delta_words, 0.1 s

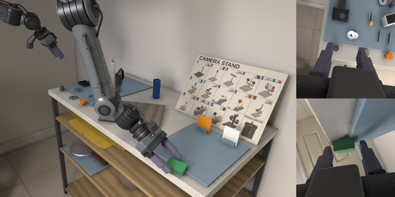R 97 485 612, 72 61 -33, 57 -25 79, 55. L -466 293 1229, 38 85 36, 68 0 -73, 48. Base. Camera 511, 2 39 92, 100 -4 0

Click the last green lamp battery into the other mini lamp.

R right 0 tipaway 0 close 40 L right 0 B500500500
